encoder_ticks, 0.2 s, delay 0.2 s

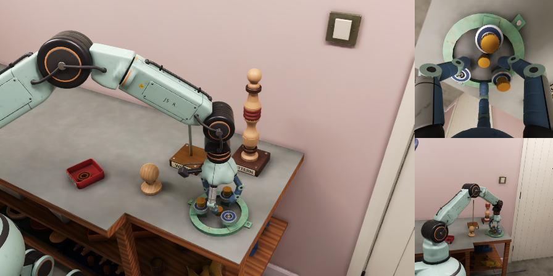R joints 58 48 71 11 56 -70, 309 -529 776, 0 0 -100, 99 11 0, 52, tips 0 -34 146, 29 17 147, -30 18 147. Torso joints 159. Base. Camera -357 -837 1496, 73 37 -57, 44 -90 -2
2703,2595,2851,2178,2681,1251,52,0,-34,146,29,17,147,-30,18,147,159,0,0,2048

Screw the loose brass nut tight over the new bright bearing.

2703,2599,2852,2179,2676,1250,43,0,-30,146,25,14,147,-25,15,147,159,0,0,2048
